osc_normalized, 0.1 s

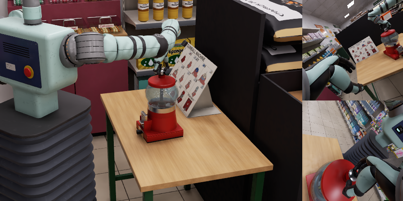R 523 -222 303, 13 -3 -99, -98 17 -14, 18, tips 14 18 90, 14 61 91, 6 36 62. L 404 335 372, 11 -34 -93, -88 41 -25, 44, tips 12 -11 105, 18 -67 105, 3 -68 105. Base. Camera -1063 -1230 1037, 75 51 -42, 56 -83 0

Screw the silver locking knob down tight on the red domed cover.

[-0.003, -0.001, -0.002, -0.005, 0.000, -0.037, 0.66, 0.000, 0.000, 0.000, 0.001, -0.010, 0.000, 0.000, 0.000, 0.000, 0.000, 0.000, 0.000, 0.000, 0.000, 0.000, -0.09, 0.000, 0.000, 0.000, 0.000, 0.000, 0.000, 0.000, 0.000, 0.000, 0.000, 0.000, 0.000]
